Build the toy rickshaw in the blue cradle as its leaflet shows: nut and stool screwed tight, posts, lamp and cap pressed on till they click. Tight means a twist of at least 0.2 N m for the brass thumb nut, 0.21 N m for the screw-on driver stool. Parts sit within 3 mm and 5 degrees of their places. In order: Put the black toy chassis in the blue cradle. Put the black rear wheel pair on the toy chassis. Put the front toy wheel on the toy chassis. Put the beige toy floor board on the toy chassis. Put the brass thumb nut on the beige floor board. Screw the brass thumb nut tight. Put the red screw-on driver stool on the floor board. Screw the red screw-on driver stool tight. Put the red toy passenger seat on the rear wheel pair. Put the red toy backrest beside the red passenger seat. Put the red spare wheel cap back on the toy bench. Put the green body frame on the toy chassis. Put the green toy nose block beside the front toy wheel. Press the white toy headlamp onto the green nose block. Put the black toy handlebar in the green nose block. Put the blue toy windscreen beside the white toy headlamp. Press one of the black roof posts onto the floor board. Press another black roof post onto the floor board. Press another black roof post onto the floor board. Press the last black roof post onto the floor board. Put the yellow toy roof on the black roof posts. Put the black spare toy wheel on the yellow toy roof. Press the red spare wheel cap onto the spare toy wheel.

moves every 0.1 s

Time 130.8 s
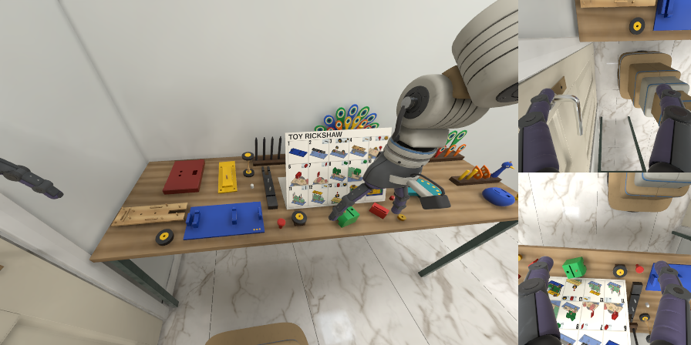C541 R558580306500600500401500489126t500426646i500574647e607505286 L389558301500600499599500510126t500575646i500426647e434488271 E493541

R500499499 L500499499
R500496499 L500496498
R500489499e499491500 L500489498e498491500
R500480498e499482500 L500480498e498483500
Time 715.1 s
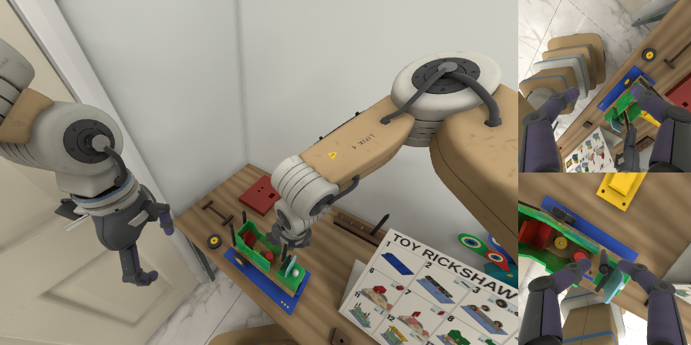C542 R519622309505597522599499484033t500475646i500524646e557521306 L453581287500600500498500600065t500542646i500460647e402497273 E493541

R501483499
R503476500
R510471502
R519469505
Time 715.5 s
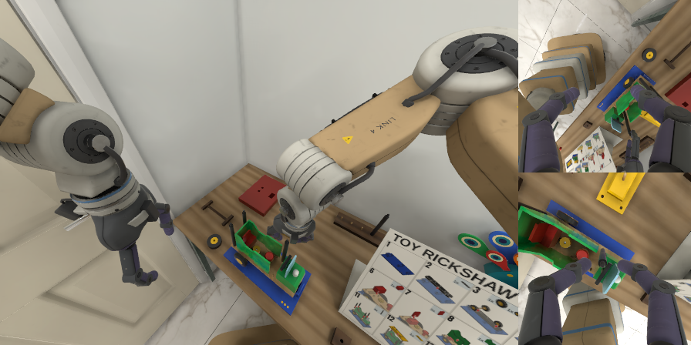C542 R521613310505597522599499484033t500475646i500524646e560515305 L453581287501600500498500600065t500542646i500460647e402497273 E493541

R531469508499501500500
R541471512499504500500
R549477514499510501500
R552484516498518501500e551494488
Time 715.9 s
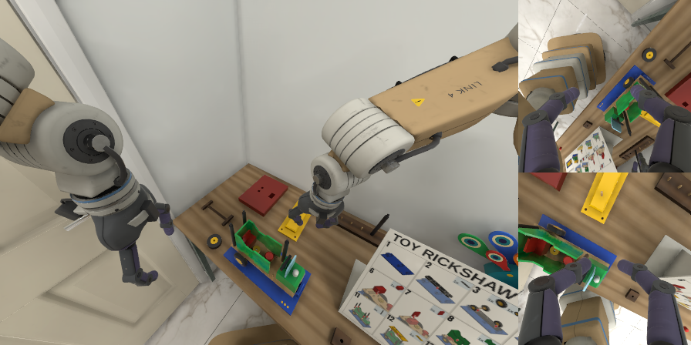C542 R536602314505598521598500478033t500475646i500524646e580508301 L453581287501600500498500600065t500542646i500460647e402497273 E493541

R554492516498526501500e542493485
R555496517498532500500e536497486
R555498517499534500500e533502488
R555499517499535499500e530507490
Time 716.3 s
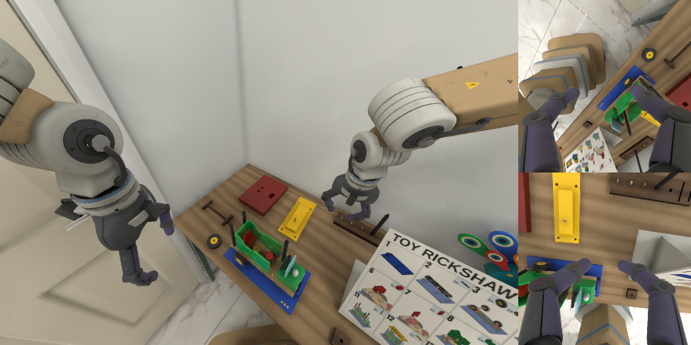C542 R559600321511598515580500440033t500475646i500524646e596507295 L453581287501600500498500600065t500542646i500460647e401497274 E493541

R554499516500534499500e525508491
R555499516501534498500e522509492
R555501517502533497500e518509494
R552505516502529497500e513511497
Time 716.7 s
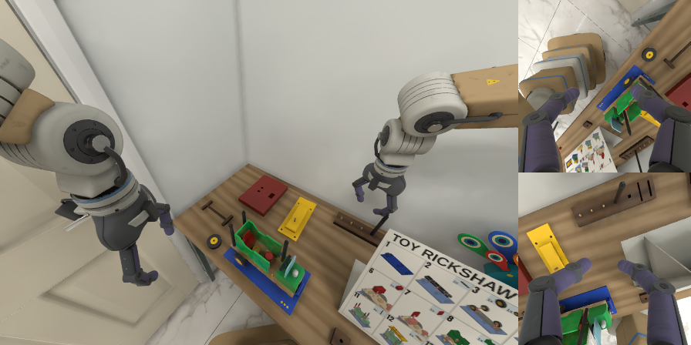C542 R582601328517598508544500410033t500475646i500524646e607511290 L453581287500600500498500600065t500542646i500460647e401497274 E493541

R547513514502522497500
R544524513501515498500
R539532512501507498500
R534535510
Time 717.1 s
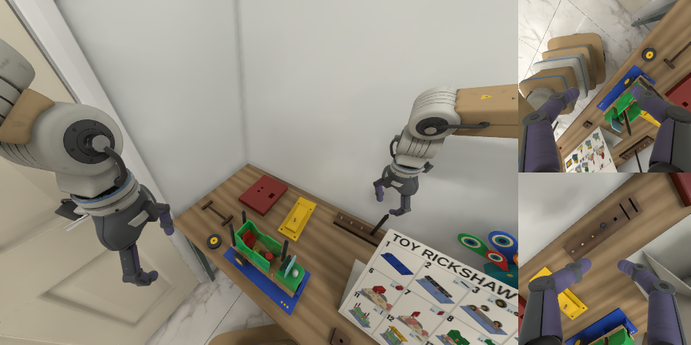C542 R600610333521598504521499402033t500475646i500524646e612518290 L453581287500600500498500600065t500542646i500460647e401497273 E493541

R527531508e508525503
R517521505
R509511503
R503504500
